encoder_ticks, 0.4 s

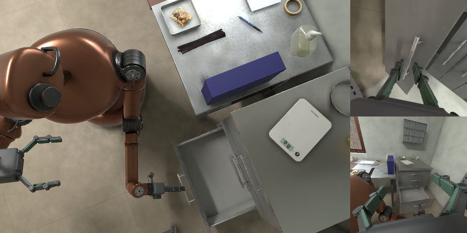R joints 75 71 13 127 -64 63 -14, 474 -78 1038, 27 94 -21, 92 -18 36, 138. L joints 54 -12 2 53 -70 -80 21, 790 221 362, 38 76 -53, -1 58 82, 30. Torso joints 36. Camera 588 274 1901, -13 5 -99, 37 93 0
2897,2857,2190,3499,1325,2766,1885,138,2668,1911,2068,2646,1247,1132,2291,30,36

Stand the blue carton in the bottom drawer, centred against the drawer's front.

2896,2858,2190,3499,1325,2766,1885,138,2594,1914,1977,2864,1244,1043,2274,70,37
